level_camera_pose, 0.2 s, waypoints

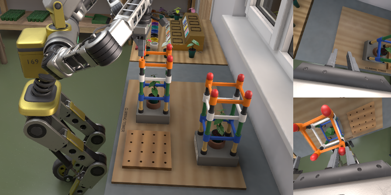R -6 497 1058, 0 100 1, -17 1 -99, 21. L -8 617 1376, 53 85 -2, -4 0 -100, 30. Base. Camera 854, 1 56 83, 100 -3 0
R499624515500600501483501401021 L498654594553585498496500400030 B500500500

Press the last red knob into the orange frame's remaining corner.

R499625514500600501483501401000
